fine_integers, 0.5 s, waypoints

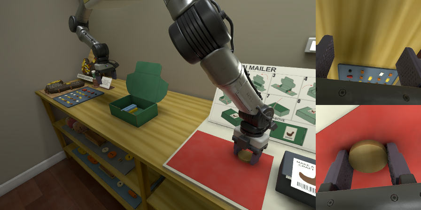R 212 -550 28, 0 0 -100, 2 -100 0, 52. L -43 224 183, 0 0 -100, -95 -30 0, 94. Base. Camera -263 -781 478, 44 78 -45, 85 -52 -7
21196,-55032,2789,31383,360,-65,5208,-4328,22385,18251,25334,-18547,31,9372,0,0,0

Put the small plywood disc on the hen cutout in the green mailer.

21125,-54941,4182,31391,357,-38,5103,-4348,22374,18229,25333,-18545,30,9400,-1,0,-1
